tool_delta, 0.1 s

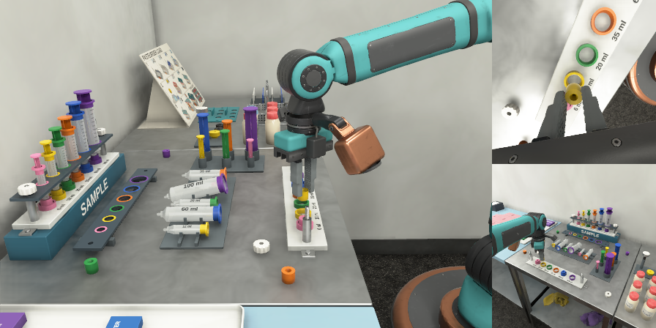R 100 355 773, 0 100 0, 82 0 57, 21. Camera 430, -1 36 93, 100 4 0

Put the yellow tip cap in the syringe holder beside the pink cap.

R499500515500500500479
